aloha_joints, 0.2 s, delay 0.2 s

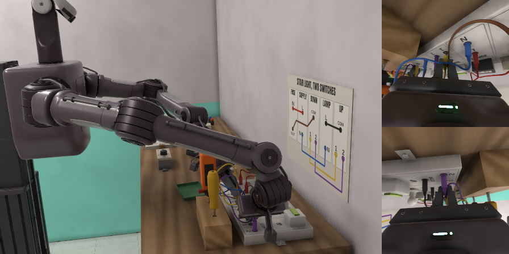R joints 86 40 -118 42 -56 68 14, 593 -296 61, -3 75 -66, -100 -3 1, 10. L joints 79 11 -96 79 -40 -22 102, 591 -133 64, 45 -45 -77, 70 71 0, 10. Torso joints 696. Base. Camera 337 -1224 546, 11 97 -23, 99 -12 -5
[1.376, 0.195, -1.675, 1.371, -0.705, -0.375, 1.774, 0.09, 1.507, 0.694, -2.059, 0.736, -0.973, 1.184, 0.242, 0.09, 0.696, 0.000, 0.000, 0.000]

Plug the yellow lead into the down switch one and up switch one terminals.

[1.371, 0.197, -1.679, 1.373, -0.689, -0.380, 1.766, 0.00, 1.527, 0.685, -2.070, 0.751, -0.994, 1.140, 0.252, 0.00, 0.696, 0.000, 0.000, 0.000]
